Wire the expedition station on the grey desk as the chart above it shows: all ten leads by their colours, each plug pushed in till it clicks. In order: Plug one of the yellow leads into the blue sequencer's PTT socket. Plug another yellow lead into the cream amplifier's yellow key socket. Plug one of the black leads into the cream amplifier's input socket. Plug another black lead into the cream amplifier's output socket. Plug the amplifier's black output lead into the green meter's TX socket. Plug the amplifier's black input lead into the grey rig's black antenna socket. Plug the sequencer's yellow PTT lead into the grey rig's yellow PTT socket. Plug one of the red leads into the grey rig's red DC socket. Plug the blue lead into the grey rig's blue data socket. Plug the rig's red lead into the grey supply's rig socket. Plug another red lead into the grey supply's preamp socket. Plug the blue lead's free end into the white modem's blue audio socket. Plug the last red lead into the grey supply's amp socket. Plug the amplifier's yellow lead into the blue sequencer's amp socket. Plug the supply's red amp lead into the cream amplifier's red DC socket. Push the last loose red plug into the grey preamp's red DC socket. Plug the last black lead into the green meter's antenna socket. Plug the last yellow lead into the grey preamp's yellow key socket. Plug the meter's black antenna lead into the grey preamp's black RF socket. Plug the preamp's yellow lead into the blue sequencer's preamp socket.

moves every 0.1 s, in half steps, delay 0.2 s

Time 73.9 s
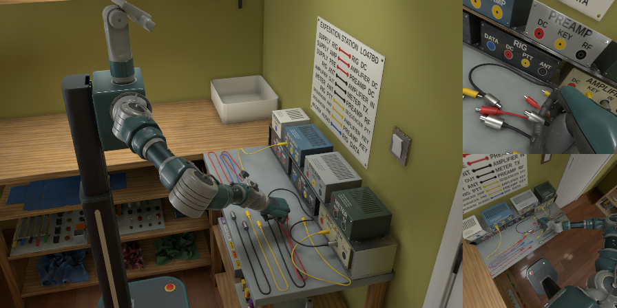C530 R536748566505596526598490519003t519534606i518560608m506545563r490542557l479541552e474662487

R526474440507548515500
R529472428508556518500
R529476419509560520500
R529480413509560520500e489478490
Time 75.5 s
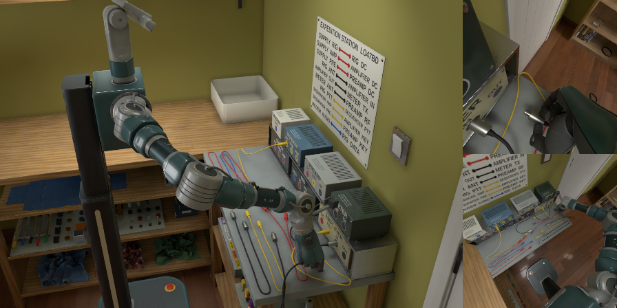C530 R561747512511591541522538410003t519534606i518560608m506545563r490542556l478542551e478658490

hold
hold
R509496505501500497500
R520496506502500495500
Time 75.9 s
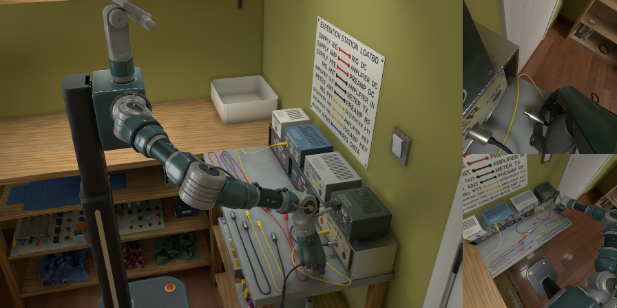C530 R562748511511591540520538410003t519534606i518560608m506545563r490542556l478542551e479659491

R535494509503500492500
R542494512502498490500
R538494511500498491500
R526494508501500493500
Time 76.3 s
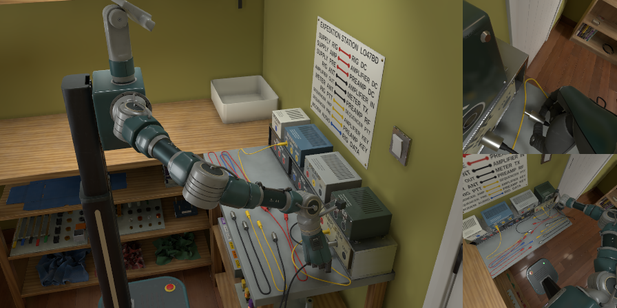C530 R568747513515590542522538410003t519534606i518560608m506545563r490542556l478542551e481660493

R512496503
hold
R497498503499500498500
hold
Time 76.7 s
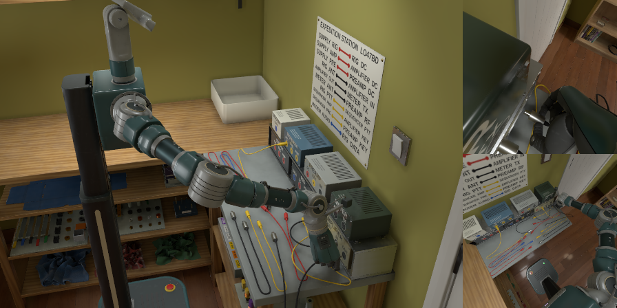C530 R573746514518589543524538411003t519534606i518560608m506545563r490542556l478542551e484661496

hold
R501498502
R505500502
R508500503
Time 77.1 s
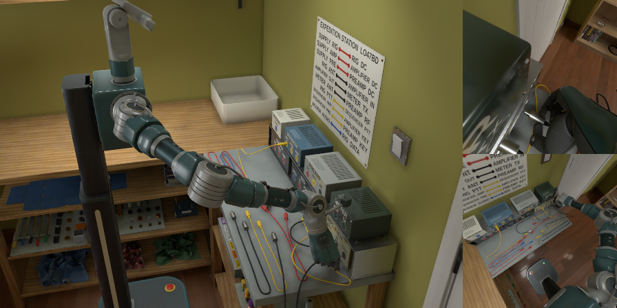C530 R573746514519589542524538411003t519534606i518560608m506545563r490542556l478542551e484661496

R511498504
R509496505500502500500
hold
R502498504
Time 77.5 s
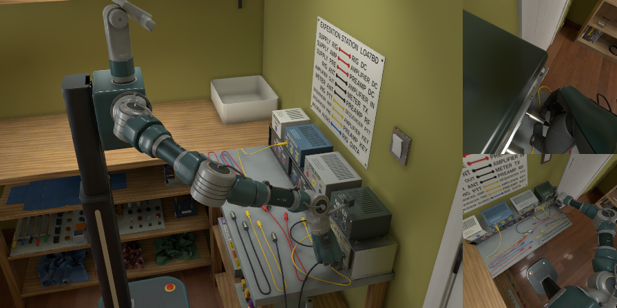C530 R576747514519589542524538411003t519534606i518560608m506545563r490542556l478542551e485662497

R501498502
hold
hold
R504498505
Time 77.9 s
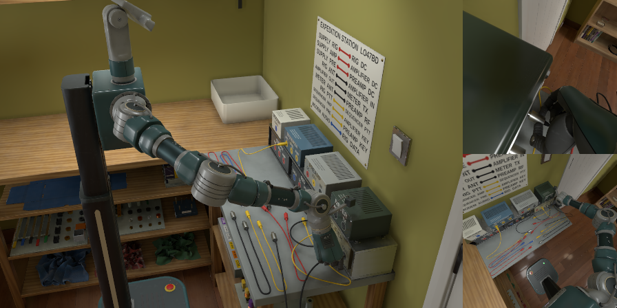C530 R576747514519589542524538410003t518534606i518560608m506545563r490542556l478542551e486662498

R509498505500504500500
R513496509500508500500
R514494511500510500500
R516494512499508498500
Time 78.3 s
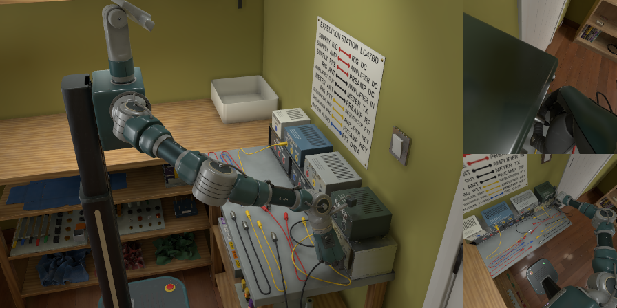C530 R577747515520589542522538410004t518534606i518560608m506545563r490542556l478542551e487662499

R518494512499506498500
R516494512
R514494511502500499500
hold
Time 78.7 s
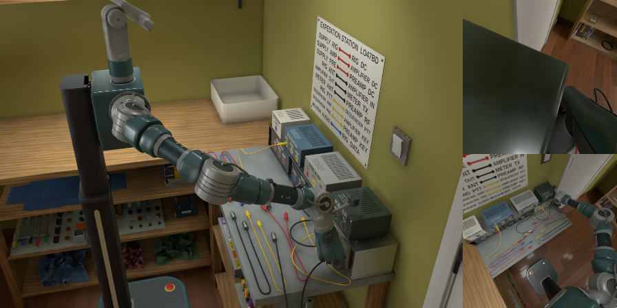C530 R578747515522589540516537408003t515534606i518560609m506545563r490542556l478542551e489663501

hold
R514494511501504497500
R517494514501506497500
R514496516500508500500
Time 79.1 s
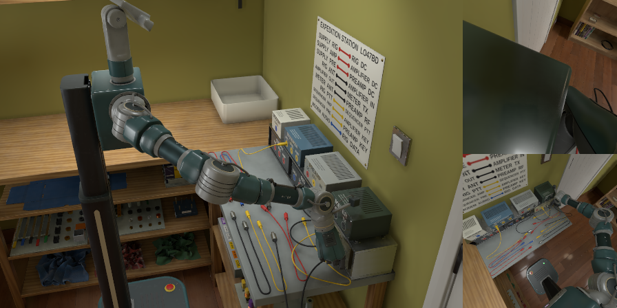C530 R579746515522589540516537409003t514534606i518560609m506545563r490542556l478542551e489663502

R516494517502508499500
hold
R514496516
hold
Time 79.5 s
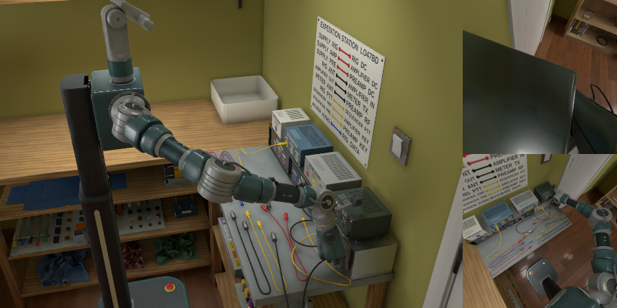C530 R580746515525589539510537408003t513534605i518560609m506545563r490542556l478542551e490663503

hold
R508496512t504511495i503487494
R502498510t500499500i500499500
R500498509i500501500
R498498510t500498500i499501500
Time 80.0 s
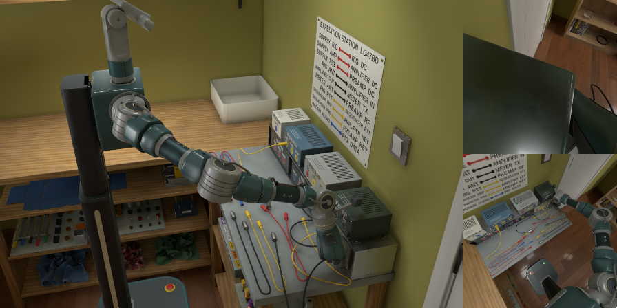C530 R580746515525589539510538408003t513534605i519560609m506545563r490542556l478542551e490663503

Rt500497501i499500500
R494496505t500497500i500500499
R491490500t501494501i499504498m500499504r500500503l500499503e501492497
R485484496t502496500i499504497m500498507r500499504
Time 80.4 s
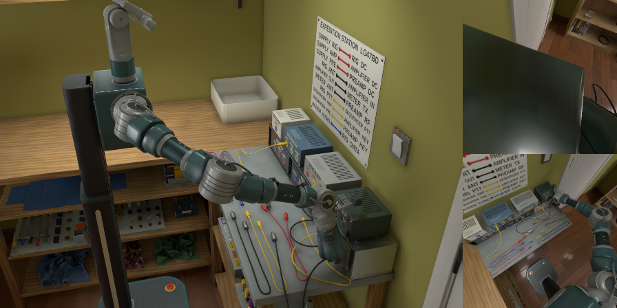C530 R580746516525589539510538408008t513532606i517565610m506545563r490542556l478542551e490663503

R467474491499496498500t503497501m500498508r500497504l501498506
R449470488497492499500i500500499m500500506r500499505
R431468487497484497500i500499500m500501505l500500503
R417472496498476495500t501500500r500500504l500500502
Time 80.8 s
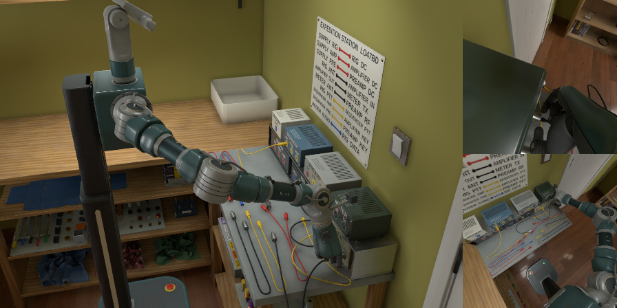C530 R575743515524589539513537408014t516527606i517569607m506542570r490540560l479540556e487660499

R414480508496464491500t501500500r500500502l500500502
R422486522493454490500r500500502l501499502
R434492534492448488500i500499500
R443496543493442485500r500500501
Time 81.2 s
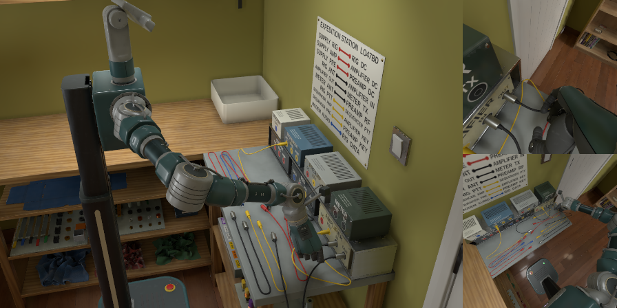C530 R558737515521589541534533412014t517527606i517568607m506543574r490540565l478540559e472655485

R446498546492438486500
R449498547492438486500
R451498548493438485500
R451500546493438485500
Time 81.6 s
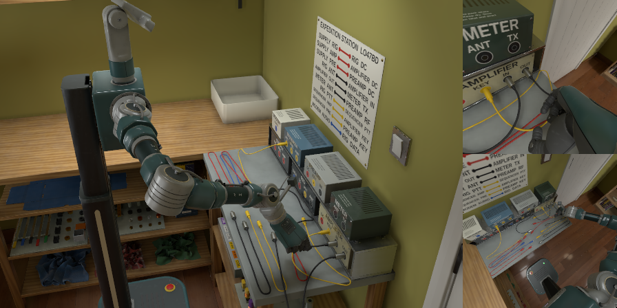C530 R546737524511590542572522434014t517527606i517567607m506544574r490540566l479539560e460653479

R455504546491438484500
R460514548491440484500
R471528548493444485500
R478540545495448489500
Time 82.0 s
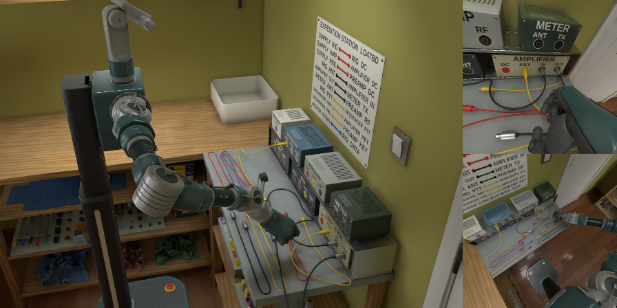C530 R536738534502592538596509474014t517527606i517567607m506544574r490540566l479539560e454652476

R487544534496460491500
R491542524497474493500e530510513
R493532514498486496500e522504510
R498516505e511506506
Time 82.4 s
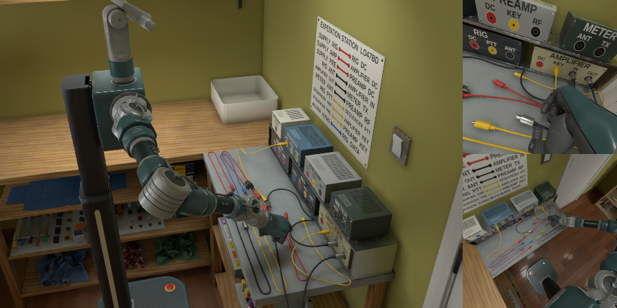C530 R532747542496594534600501508014t517527606i517567607m506544574r490540566l479539560e458655477

R496510502
hold
hold
hold
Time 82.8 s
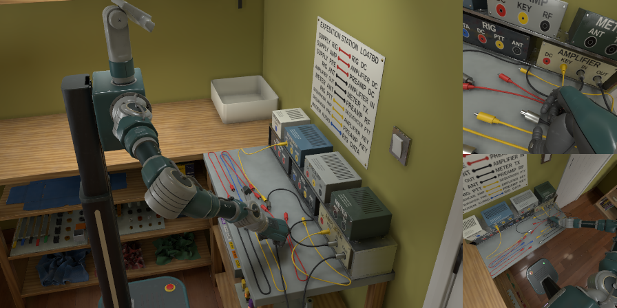C530 R531750543496594534599500512014t517527606i517567607m506544574r490540566l479539560e461656479

hold
R497500503
R501500506500502500500
R503502507500504500500
R504502509
R502502510500504500500
R501504508
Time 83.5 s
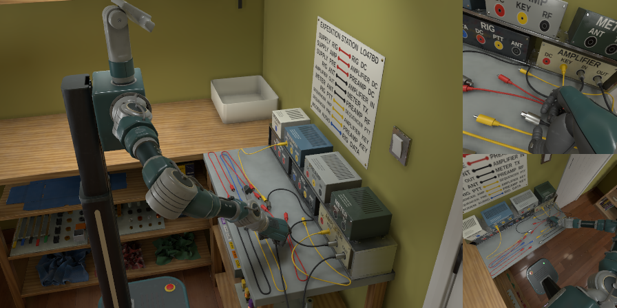C530 R532751544496594534599500510014t517527606i517567607m506544574r490540566l479539560e462656479

R501508506
R499510503
R498510501
R498510501
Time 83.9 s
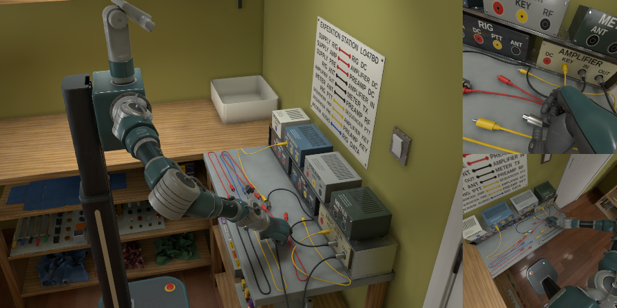C530 R533752545497594534600500509014t517527606i517567607m506544574r490540566l479539560e463658480

R498510501
R496510502
R496510502
R498510501
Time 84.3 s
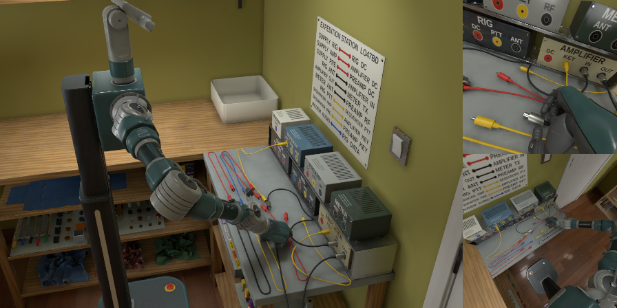C530 R533754545497594534600500509014t517527606i517567607m506544574r490540566l479539560e464659481

R498498501
Rt500499501
hold
hold
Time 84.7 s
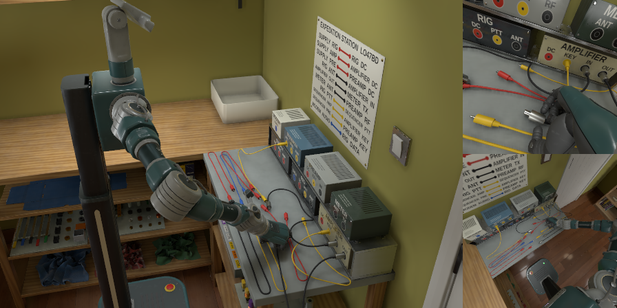C530 R533755545497594534600500509013t517527606i517567607m506544574r490540566l479539560e464660481

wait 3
Rt500502500i500498500
Rt500505500i500495500
hold
Ri500495500
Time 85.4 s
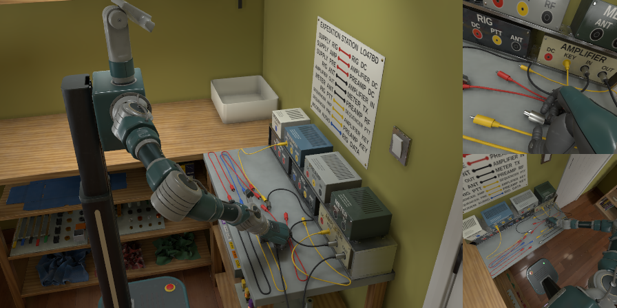C530 R533755545497594534600500509014t517527606i517567607m506544574r490540566l479539560e464660481

Ri501495500
Rt500502500i501495500
Rt500501499i501496498
Rt501512495i502488494m500500498r500500498l500500498
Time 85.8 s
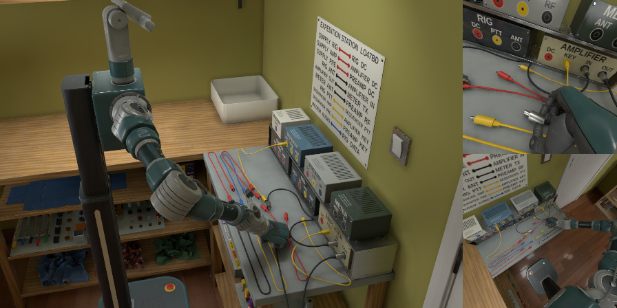C530 R533755545497594534600500509007t518531606i518562608m506544574r490540566l479539560e464660481

Rt502520489i504481488m500500497r500500497l500500497
Rt502523488i504480487m500500497
R499498503t503522488i505480487m500500497r500500497l501500497
R499494503m500500497r500500497
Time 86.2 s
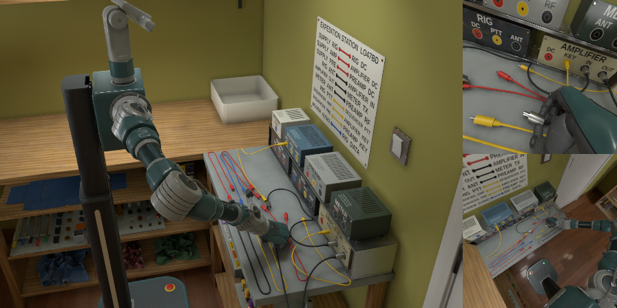C530 R533755545497594534600500509004t518532606i518559607m506544572r490540564l479539558e464660481

R498488501m500500497l501501498
R499480498500506500500i505479487m500500497r500500497l500500498
R503474497501512502500
R508466490502522505500i505479486m500500497r500501497l500500498
